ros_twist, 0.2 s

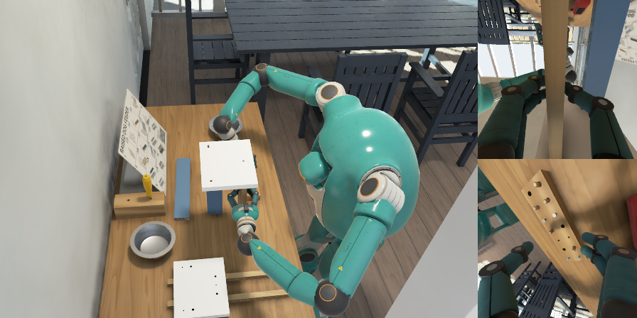R 348 -244 100, -40 4 -91, 80 -47 -37, 75, tips 0 -47 146, 12 45 147, -12 45 147. L 395 11 233, -5 -100 -2, 100 -5 3, 11, tips 0 14 145, 12 -15 146, -12 -14 146. Base. Camera 561 966 1283, -11 -72 -68, -99 12 4

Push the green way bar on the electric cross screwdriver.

right_twist: {linear: {x: 0.209, y: -0.181, z: -0.023}, angular: {x: -0.08, y: -0.67, z: 0.81}}
right_gripper: {position: 0.075}
right_thumb: {thumb_x: 0.000, thumb_y: 0.000, thumb_z: 0.000}
right_index: {index_x: 0.000, index_y: 0.000, index_z: 0.000}
right_middle: {middle_x: 0.000, middle_y: 0.000, middle_z: 0.000}
left_twist: {linear: {x: 0.000, y: 0.000, z: 0.000}, angular: {x: 0.00, y: 0.00, z: 0.00}}
left_gripper: {position: 0.000}
left_thumb: {thumb_x: 0.000, thumb_y: 0.000, thumb_z: 0.000}
left_index: {index_x: 0.000, index_y: 0.000, index_z: 0.000}
left_middle: {middle_x: 0.000, middle_y: 0.000, middle_z: 0.000}
cmd_vel: {linear: {x: 0.000, y: 0.000}, angular: {z: 0.00}}
